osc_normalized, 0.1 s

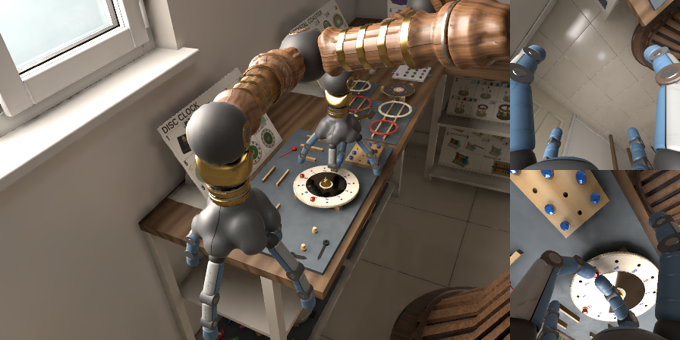R 526 -98 55, 0 0 -100, -9 100 0, 7, tips 0 -13 163, 116 0 177, 0 13 163, -117 0 177. L 446 550 291, 0 0 -100, 0 -100 0, 195, tips 0 110 179, 110 0 179, 0 -110 179, -110 0 179. Camera 141 940 867, 45 -67 -59, -87 -48 -11

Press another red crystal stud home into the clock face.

[0.003, 0.000, -0.016, 0.000, 0.000, 0.000, 1.00, 0.000, 0.000, 0.000, 0.000, 0.000, 0.000, 0.000, 0.000, 0.000, 0.000, 0.000, 0.000, 0.000, 0.000, 0.000, 0.000, 0.000, 0.000, -1.00, 0.000, 0.000, 0.000, 0.000, 0.000, 0.000, 0.000, 0.000, 0.000, 0.000, 0.000, 0.000]
